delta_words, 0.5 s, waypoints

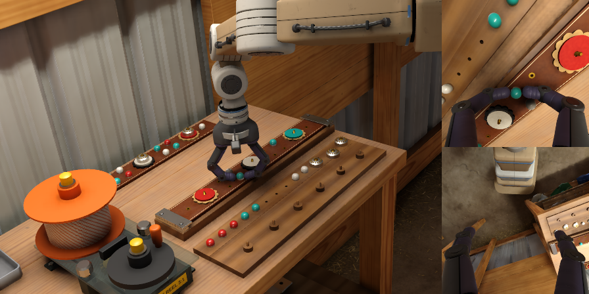R 466 413 1165, 0 100 0, -93 0 -38, 126, tips 0 -74 146, 0 74 147. L -36 692 1073, 0 100 0, -100 0 -4, 17, tips 0 18 129, 0 -15 130. Base. Camera 717, -6 49 87, 99 11 0

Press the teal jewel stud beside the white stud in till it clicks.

R right 0 L right 1 up 16 close 8t500495501i500503501 B500500500
